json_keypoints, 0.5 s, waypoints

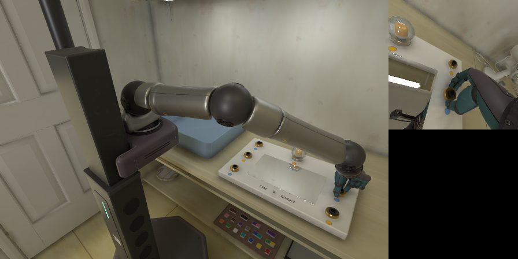R 393 -606 45, 0 0 -100, 96 -29 0, 30, tips 14 23 125, 23 67 125, 6 67 125, -10 43 56, -22 41 51. Base. Camera -309 -584 606, 64 59 -49, 65 -76 -5
{"arm": {"points": [393.3, -605.9, 165.0, 368.9, -598.9, 45.1, 416.5, -613.1, 44.9], "thumb": [13.7, 22.6, 124.6], "index": [23.1, 67.4, 125.1], "middle": [5.8, 67.0, 125.0], "ring": [-10.0, 42.8, 55.8], "little": [-21.6, 41.5, 51.1]}, "base": [0.0, 0.0, 0.000]}

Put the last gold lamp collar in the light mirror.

{"arm": {"points": [394.1, -604.5, 184.3, 362.7, -595.6, 64.5, 424.2, -613.4, 64.2], "thumb": [14.0, 16.6, 124.7], "index": [23.4, 75.3, 125.3], "middle": [5.8, 75.8, 125.2], "ring": [-10.0, 40.8, 58.3], "little": [-21.6, 40.5, 54.2]}, "base": [0.0, 0.2, 0.000]}
